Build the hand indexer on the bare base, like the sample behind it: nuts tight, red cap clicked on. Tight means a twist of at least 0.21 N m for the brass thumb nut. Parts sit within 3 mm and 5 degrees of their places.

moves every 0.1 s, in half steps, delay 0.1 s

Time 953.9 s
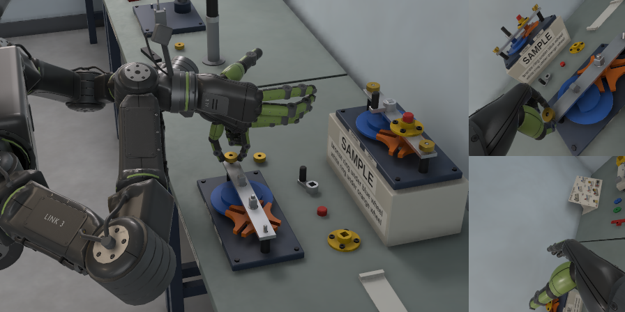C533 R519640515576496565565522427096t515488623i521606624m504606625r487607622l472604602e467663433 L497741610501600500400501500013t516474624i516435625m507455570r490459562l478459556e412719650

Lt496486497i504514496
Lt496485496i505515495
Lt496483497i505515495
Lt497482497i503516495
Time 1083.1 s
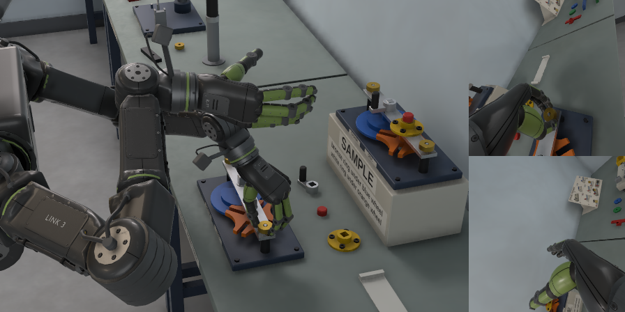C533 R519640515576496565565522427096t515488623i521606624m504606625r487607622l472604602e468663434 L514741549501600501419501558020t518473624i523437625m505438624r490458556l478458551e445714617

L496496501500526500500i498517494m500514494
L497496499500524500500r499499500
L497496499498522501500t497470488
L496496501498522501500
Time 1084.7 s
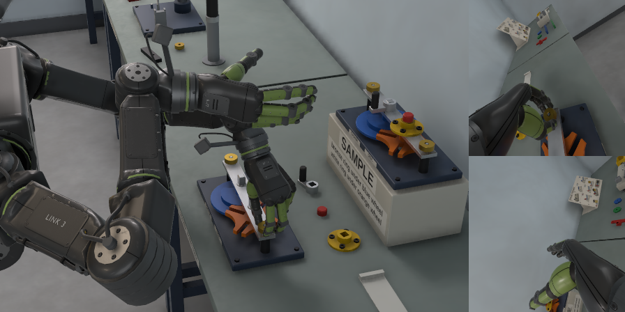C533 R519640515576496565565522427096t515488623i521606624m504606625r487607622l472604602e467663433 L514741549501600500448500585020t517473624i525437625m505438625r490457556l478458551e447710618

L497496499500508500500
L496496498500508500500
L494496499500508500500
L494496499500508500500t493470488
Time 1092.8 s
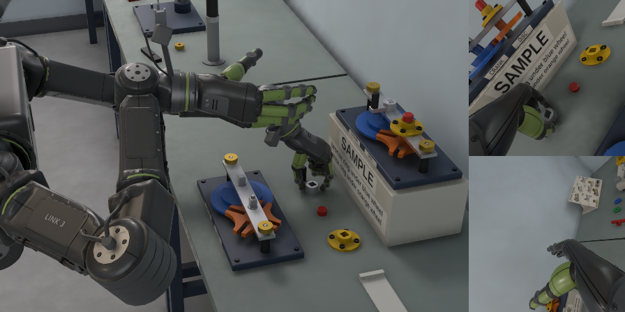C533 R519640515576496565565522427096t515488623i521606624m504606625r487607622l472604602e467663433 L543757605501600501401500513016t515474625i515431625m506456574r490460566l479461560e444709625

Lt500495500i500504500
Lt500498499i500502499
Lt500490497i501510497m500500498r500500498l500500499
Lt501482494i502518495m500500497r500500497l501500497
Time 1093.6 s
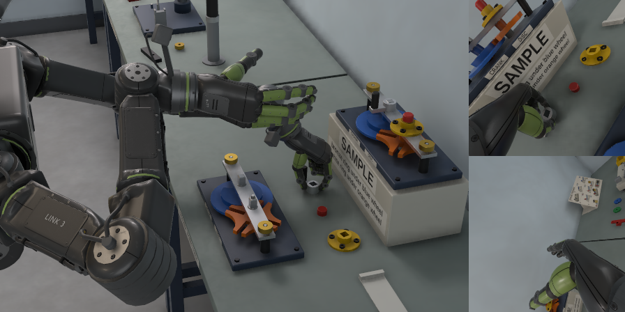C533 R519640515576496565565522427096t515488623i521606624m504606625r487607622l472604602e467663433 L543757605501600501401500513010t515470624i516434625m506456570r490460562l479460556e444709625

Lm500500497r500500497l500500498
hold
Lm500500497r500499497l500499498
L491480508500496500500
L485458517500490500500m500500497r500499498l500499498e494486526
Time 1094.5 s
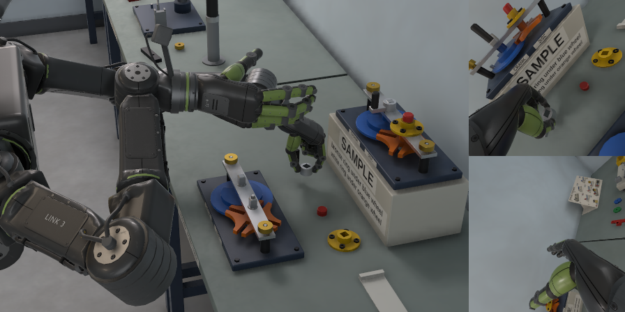C533 R519640515575496565565522427096t515488623i521606624m504606625r487607622l472604602e467663433 L537746614501600501400501497010t515470624i516434625m506456564r490459557l478459552e438707636

L453458566500468500500
L451458567498468501500r499499499
L451458567499468503500
L453460566501468502500
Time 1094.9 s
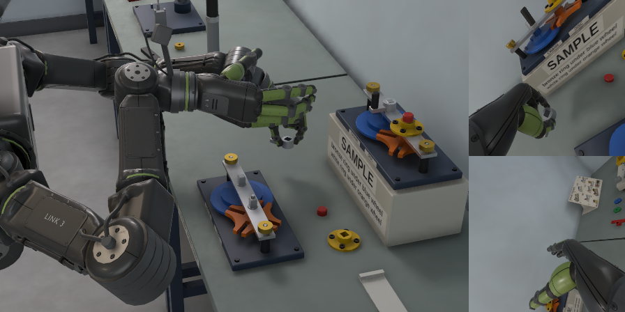C533 R519640515575496565565522427096t515488623i521606624m504606625r487607622l472604602e467663433 L526738628501600501404501473011t515470624i516434625m506455563r490458556l478458551e430706646

L455464562500470500500
L460468554500474500500
L473478535501484502500
hold
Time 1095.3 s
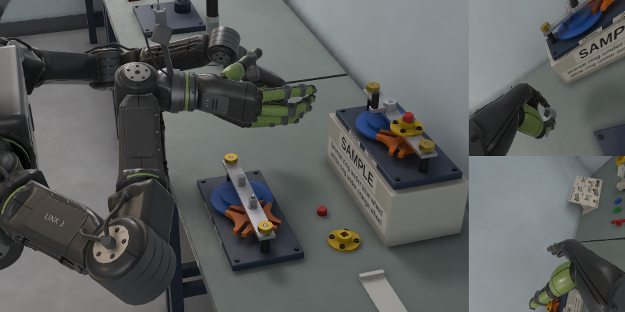C533 R519640515575496565565522427096t515488623i521606624m504606625r487607622l472604602e467663433 L518730641501600501412501453011t515470624i516434625m506455563r490458556l478458551e425705651

L498496501
hold
hold
hold
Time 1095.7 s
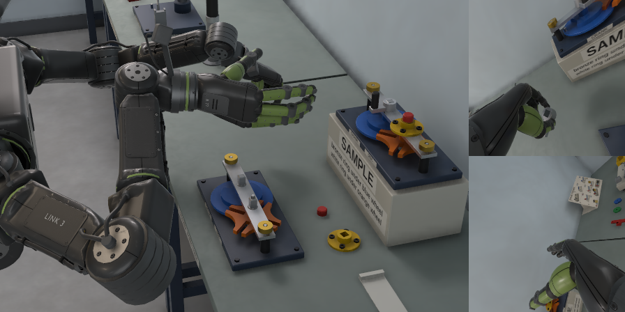C533 R519640515576496565565522427096t515488623i521606624m504606625r487607622l472604602e467663433 L517730642500600501412501452011t515470624i516434625m506455563r490458556l478458551e425704651

B500499500
B499493500
B498484500
Lt503480493r500499500 B496474500
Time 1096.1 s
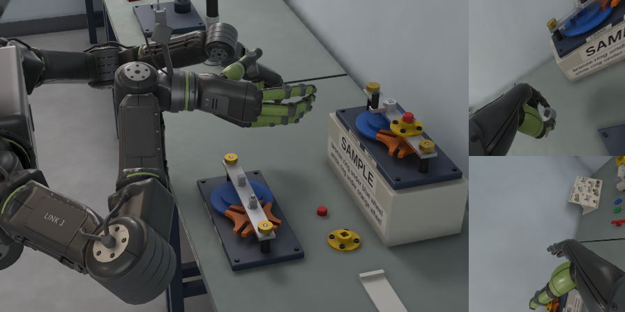C533 R519640513576496565565521427096t515488623i521606624m504606625r487607622l472604602e468663430 L518730640500600501412500452011t515470624i516434625m506455563r490458556l478458551e425704648

B495465500
B494458500
B493452500
B492446500
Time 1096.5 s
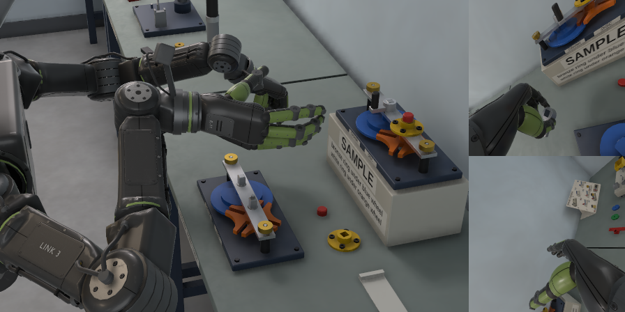C533 R521640493576496565564522427096t515488623i521606624m504606625r487607622l472604602e470663412 L520730620500600501412501453011t516470624i516433625m506455563r490457556l478458551e428704630

B491442500
B491439499
B491438499
B491439500
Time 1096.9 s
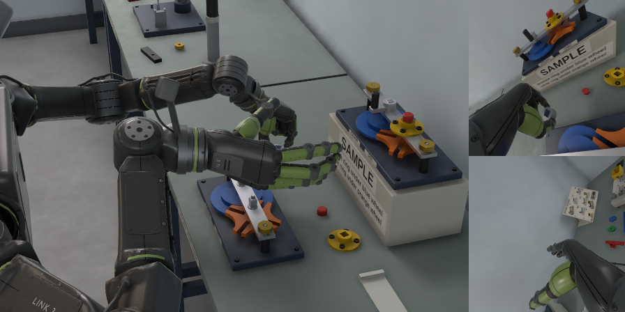C533 R524640467576496565564522427096t515488623i521606624m504606625r487607622l472604602e473663385 L523730594500600501412501453011t516470624i516433625m506455563r490457556l478458551e431704603

B492441500
B492444500
B492448500
L497498502 B493454500
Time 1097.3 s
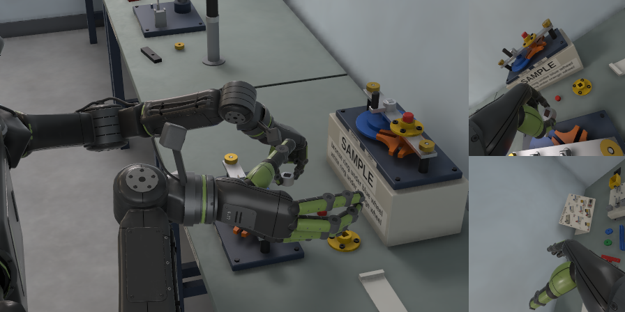C533 R528641441576496565564522427096t515488623i521606624m504606625r487607622l472604602e476663360 L527730568500600502412501453011t516470624i516433625m506455563r490457556l478458551e434704578

B495462500
B496470500
B497478500
B498488500
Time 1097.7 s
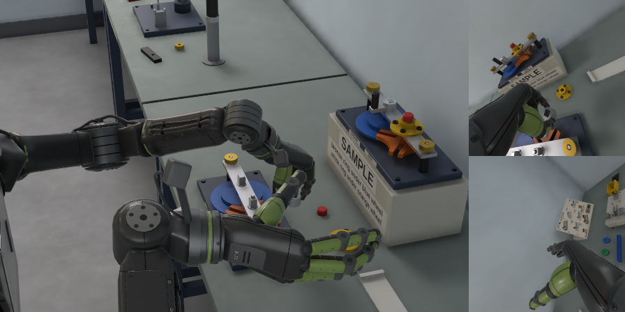C533 R530641427576496565565522427096t515488623i521606624m504606625r487607622l472604602e479663347 L528730554500600502412501453011t516470624i516433625m506455563r490457556l478458551e436704564

hold
Lt502481494i503521493
hold
hold
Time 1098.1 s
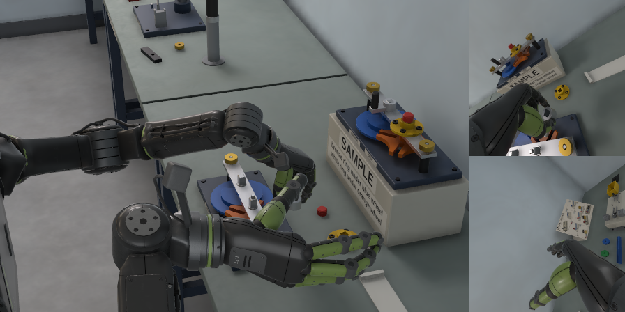C533 R529640427576496565565522427096t515488623i521606624m504606625r487607622l472604602e479663346 L528730554500600501412500453011t516470624i516433625m506455563r490457556l478458551e436704563

hold
hold
hold
hold
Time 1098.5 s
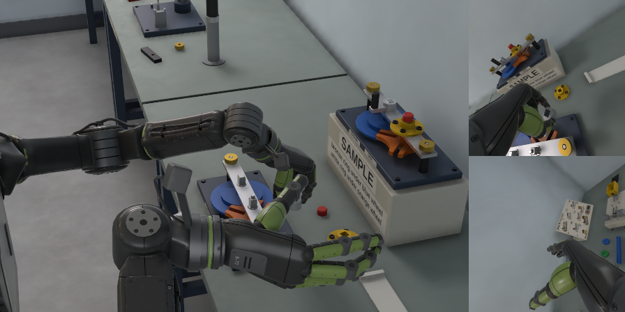C533 R530640426576496565564522427096t515488623i521606624m504606625r487607622l472604602e478663345 L528730553500600501412501453011t516470624i516434625m506455563r490457556l478458551e436704563

hold
L484484518500490500500
L470472538500480500500
L461474553500472500500
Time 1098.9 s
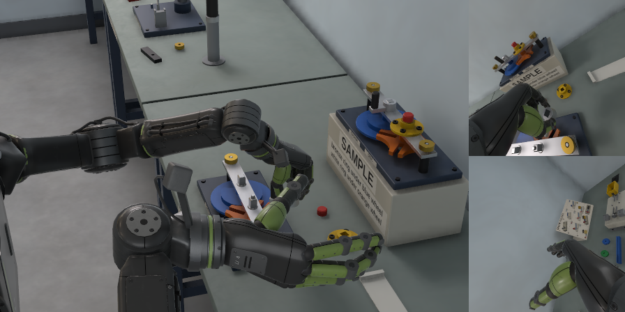C533 R530640426576496565564522427096t515488623i521606624m504606625r487607622l472604602e478663345 L525727557500600501416501446011t516470624i516434625m506455563r490457556l478458551e434703565

L455482562500470500500
L451490567500470500500
L451494567500468500500
L451500567500468500500
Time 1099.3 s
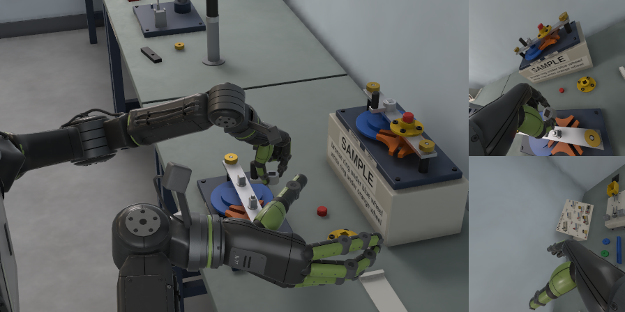C533 R529640427576496565565522427096t515488623i521606624m504606625r487607622l472604602e478663345 L516725572500600501431501428011t516470624i516434625m506455563r490457556l478458551e427703569

L450506565500468500500
L452516564500468500500
L456524559500470500500e469500514
L469532543500476500500e475502510
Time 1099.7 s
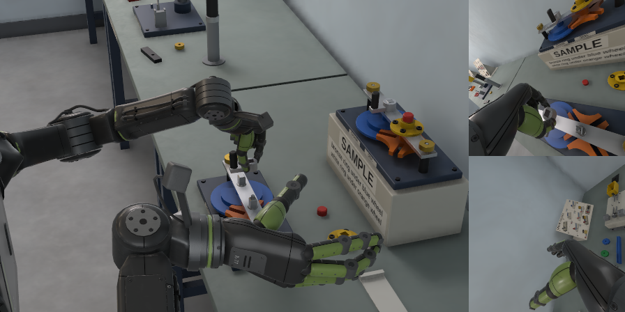C533 R530640427576496565564522427096t515488623i521606624m504606625r487607622l472604602e478663345 L506729586500600501450501413011t516470624i516434625m506455563r490457556l478458551e419703573

L481534525500484500500
L490522510
L497504502500498500500
hold
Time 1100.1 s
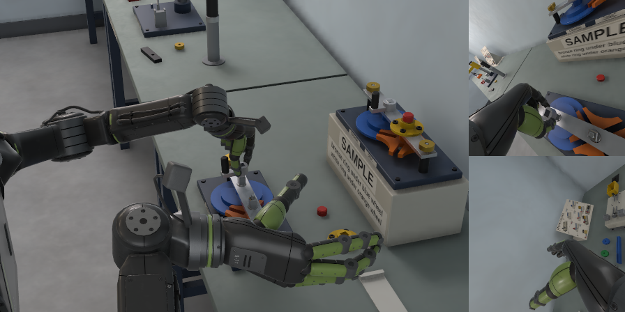C533 R530640427576496565564522427096t515488623i521606624m504606625r487607622l472604602e478663345 L503734590500600500457500410011t516470624i516434625m506455563r490457556l478458551e417704574

hold
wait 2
L498498497
L499496496
hold
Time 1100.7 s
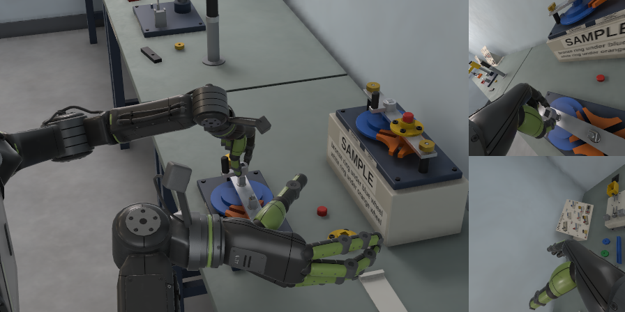C533 R530640427576496565564522427096t515488623i521606624m504606625r487607622l472604602e478663345 L503734590500600500457500410011t516470624i516434625m506455563r490457556l478458551e417704574

hold
hold
L499500498503500501500
L499504498508500502500
L498508497509502503500
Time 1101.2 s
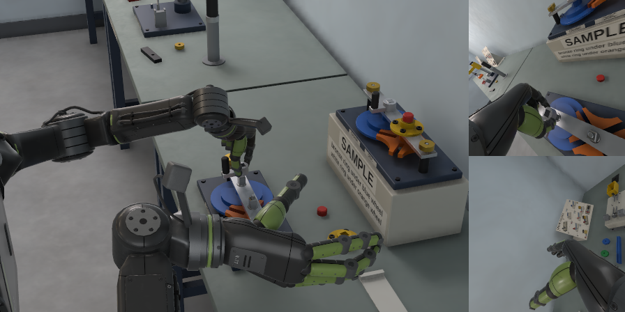C533 R530640427576496565564522427096t515488623i521606624m504606625r487607622l472604602e478663345 L503735590499600503457503410011t516470624i516434625m506455563r490457556l478458551e418704573

L498508497507502503500
L497508499
L497508499503500501500
L497508499
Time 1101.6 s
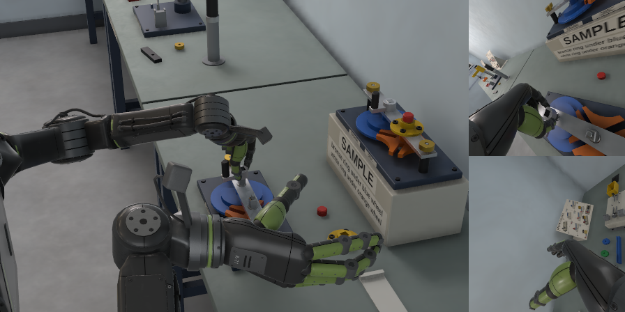C533 R530640427576496565564522427096t515488623i521606624m504606625r487607622l472604602e478663345 L503737590498600507456505410011t516470624i516434625m506455563r490457556l478458551e417705573

L499506498
L499506498
L499506498
L499508498
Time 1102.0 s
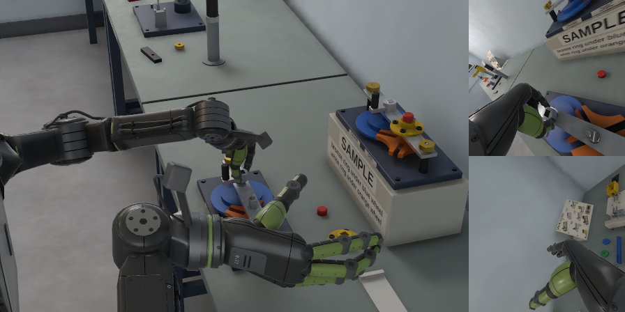C533 R530640427576496565564522427096t515488623i521606624m504606625r487607622l472604602e478663345 L503739590498600507456506411011t516470624i516434625m506455563r490457556l478458551e417706573

L497508499
L497508499
L499506498
L499504498
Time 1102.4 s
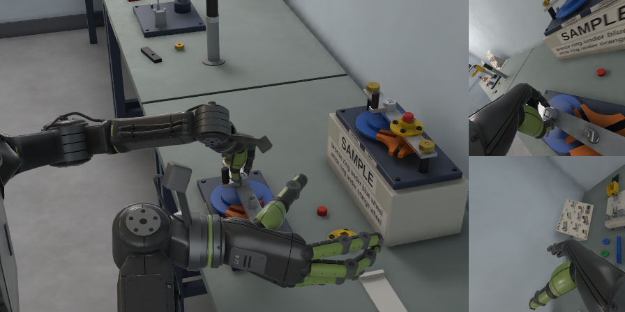C533 R530640427576496565564522427096t515488623i521606624m504606625r487607622l472604602e478663345 L503741590498600507456506411011t516470624i516434625m506455563r490457556l478458551e417707572

hold
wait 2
Lt501490498i500511497
L499498498t501500500i500501500
Lt500502500i500498500
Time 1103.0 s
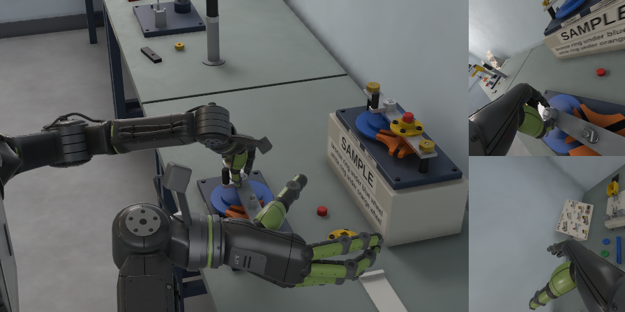C533 R530640427576496565564522427096t515488623i521606624m504606625r487607622l472604602e478663345 L503741590498600507456506411011t516471624i516433625m506455563r490457556l478458551e417707572

L497496499t500504500i501496500
Lt500508500i501494500m500501503r500501502l500501501
Lt499507500i499493500m500501506r500500504l501503503
Li499498500r500501504l500501504
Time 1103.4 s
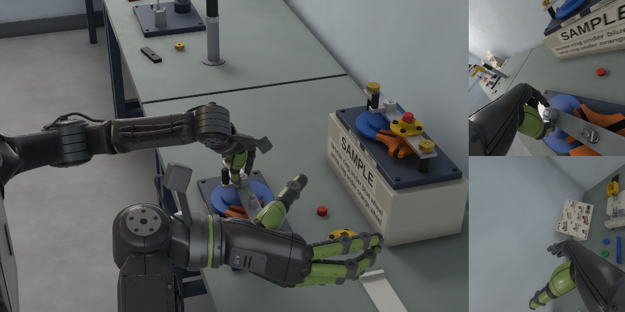C533 R530640427576496565564522427096t515488623i521606624m504606625r487607622l472604602e478663345 L503741590498600507456505411020t516477624i517428625m506456565r490458557l478459551e417707572

Lm500500506r500502506l500501503
L501494497499500498500t500503500i500498500m500500505r500502505l500499504
L507476493497494495500t500503500m500500505r500501504l501501504
L515456487495490489500l501501504
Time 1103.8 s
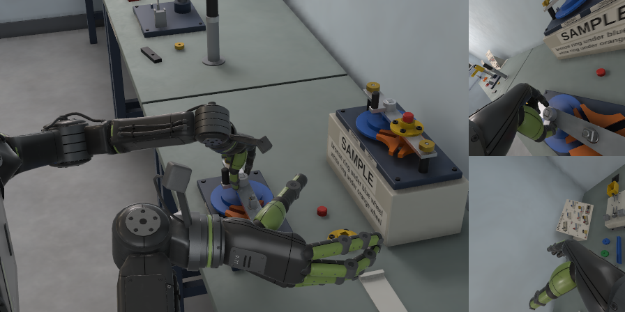C533 R530640427576496565564522427096t515488623i521606624m504606625r487607622l472604602e478663345 L503741590498600507456505410023t515480624i516426625m506456571r490459563l478460555e417707572

L529458478493484483500r500500502
L542468469491480480500i499500500
L551478465490478478500
L555484463492476474500
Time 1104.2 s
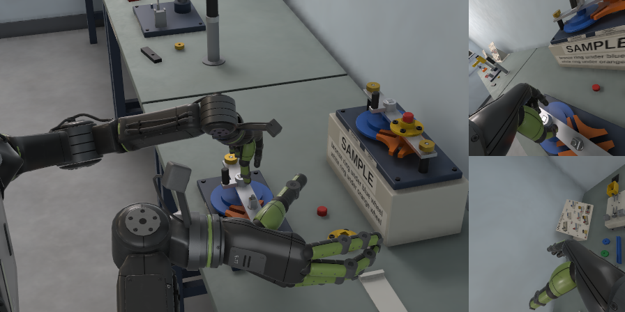C533 R530640427576496565564522427096t515488623i521606624m504606625r487607622l472604602e478663345 L512732584512599501469504405027t515482624i515424625m506456574r490460566l479461559e426707568

L555492460494476473500
L555496460494476473500
L555500460495476472500
L555506460495476472500e539512461
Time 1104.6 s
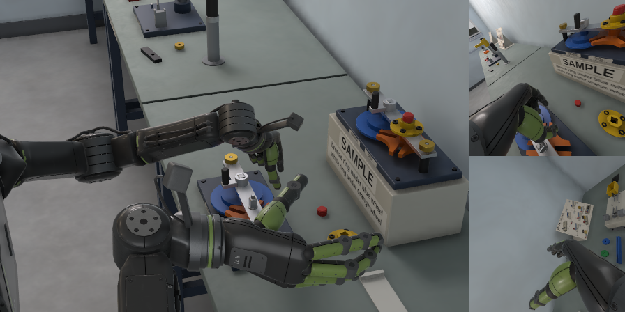C533 R530640427576496565564522427096t515488623i521606624m504606625r487607622l472604602e478663345 L525731575532595499488503401027t515482624i515424625m506456574r490460566l479461559e435711560

L554512458498476472500
L552516459501476473500
L552524459501476473500
L551530461501476473500
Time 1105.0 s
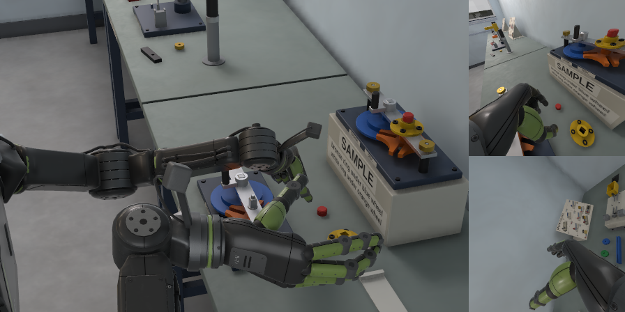C533 R530640427576496565564522427096t515488623i521606624m504606625r487607622l472604602e478663345 L537733567549587504505502400027t515482624i515424625m506456574r490460566l479461559e441713553

L546538464502476472500
L541546467505476472500
L532552473506476474500
L523548480506480477500
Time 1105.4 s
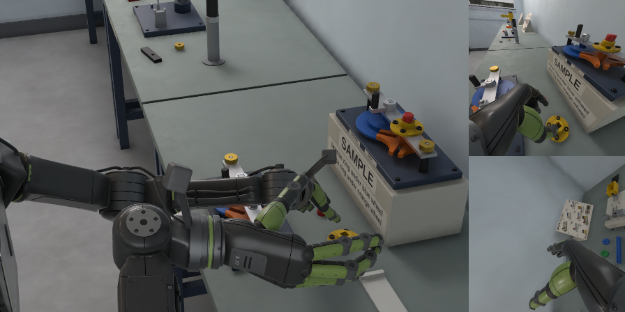C533 R530640426576496565564522427096t515488623i521606624m504606625r487607622l472604602e478663345 L549741560564575516523501403027t515482624i515424625m506456574r490460566l479461559e449717539

L510528490504488488500
L501508497
hold
hold
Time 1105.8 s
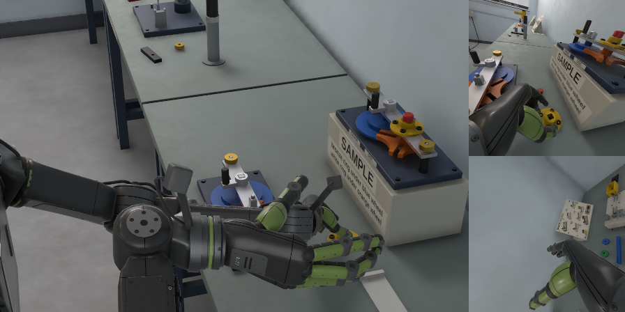C533 R530640426576496565564522427096t515488623i521606624m504606625r487607622l472604602e478663345 L553748557569568524532501405027t515482624i515424625m506456574r490460566l479461559e452718532

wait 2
L498498504
L498498504499500498500
L498498504
hold
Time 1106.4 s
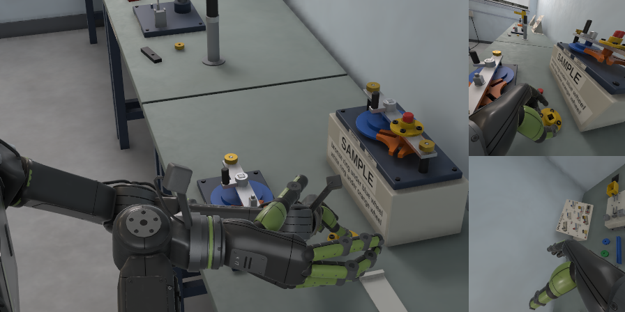C533 R530640426576496565564522427096t515488623i521606624m504606625r487607622l472604602e478663345 L553748557570568524532500405027t515482624i515424625m506456574r490460566l479461559e452718532

hold
hold
L503514508
L510528515502502499500
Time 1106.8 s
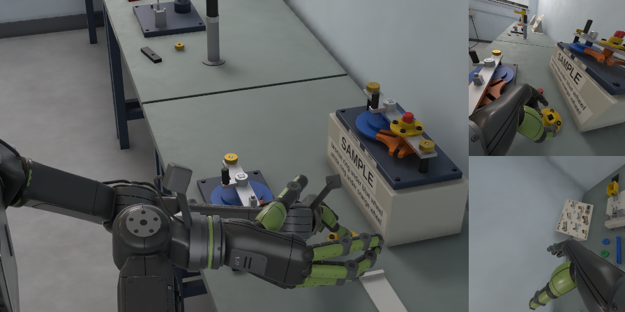C533 R530640426576496565564522427096t515488623i521606624m504606625r487607622l472604602e478663345 L553750558570568524532500405027t515482624i515424625m506456574r490460566l479461559e452718532

L508534512
L503532505
L499520503
hold
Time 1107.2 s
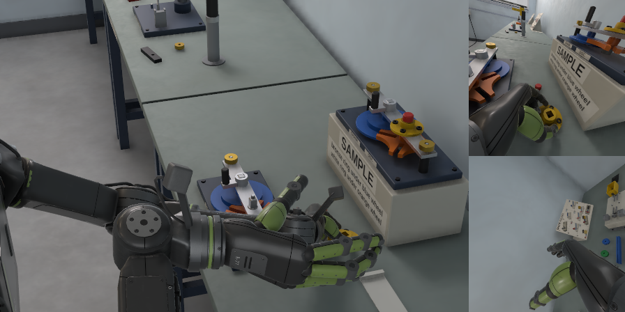C533 R530640426576496565564522427096t515488623i521606624m504606625r487607622l472604602e478663345 L555756560570567524531501405027t515482624i515424625m506456574r490460566l479461559e453718529

hold
hold
Lt499495500i500505500
hold
Li500505500
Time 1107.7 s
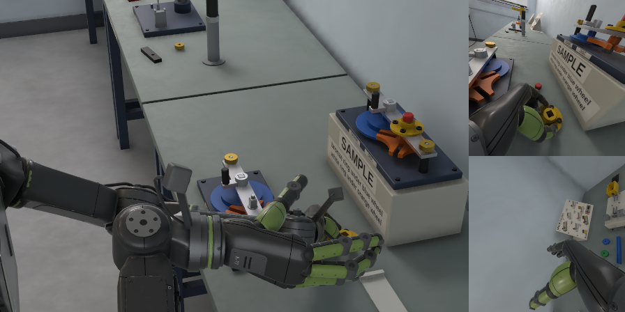C533 R530640426576496565564522427096t515488623i521606624m504606625r487607622l472604602e478663345 L555756560570567524531501405023t515479624i515427625m506456574r490460566l479461559e453718529

Lt500496500i500505500
Lt500496500i500505500
Lt500496500i500505500
Lt500496500i500506500
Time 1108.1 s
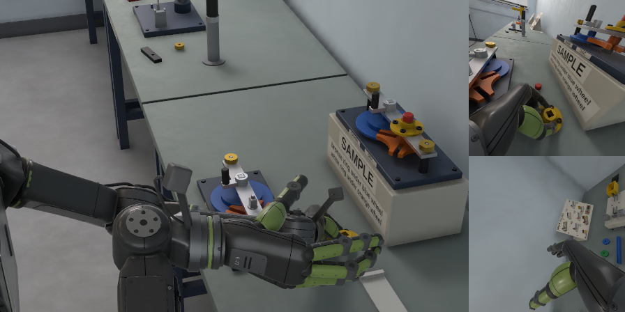C533 R530640426576496565564522427096t515488623i521606624m504606625r487607622l472604602e478663345 L555756560570567524531501405016t515476624i515432626m506456574r490460566l479461559e453718529

Lt499501500i500506500
Lt500494498i501507498m500500499r500500499
L497498499t501485496i502514495m500500497r500500497l500500498
Lt502477493i503518493l501500497
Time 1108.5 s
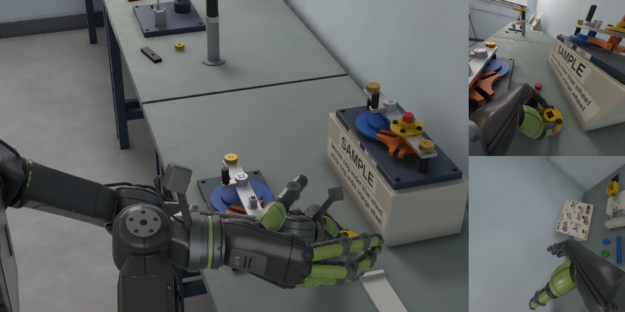C533 R530640426576496565564522427096t515488623i521606624m504606625r487607622l472604602e478663345 L555756560570567524531501405014t515475624i515435625m506456573r490460565l479461559e453718529

Lt502479494m500500497r500500497
Lm500500497r500500497l501499497
Lt501486497i502512497m500500497
Lt500491498i501507498m500500497r500500497l500500498
L497492502m500500497r500499497l500500498
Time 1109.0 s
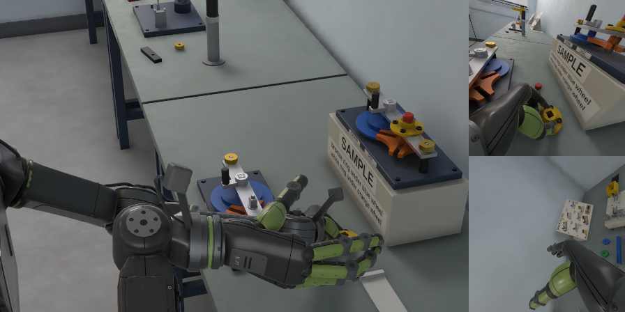C533 R530640426576496565564522427096t515488623i521606624m504606625r487607622l472604602e478663345 L555756560570567524531501405014t515474624i515435625m507456568r490460561l479460555e453718529

L494468502500502500500m500500497l500500498e495494518
L486442505500504500500m500500497r500499497l500499498e488496535
L473424506500508500500t501490498i501510498m500500497l500499498
L458420509500510500500t502488497i502512497r500499498
